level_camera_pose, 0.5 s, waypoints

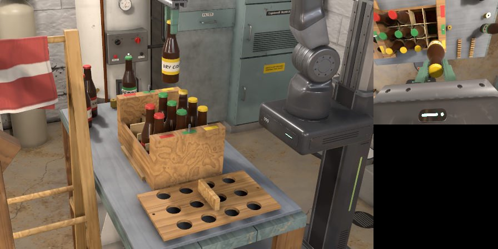R -35 354 1373, 0 100 0, -42 0 91, 29. Base. Camera 741, 1 44 90, 100 -3 0
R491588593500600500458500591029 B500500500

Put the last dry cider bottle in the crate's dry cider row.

R494624591500600500458500591019
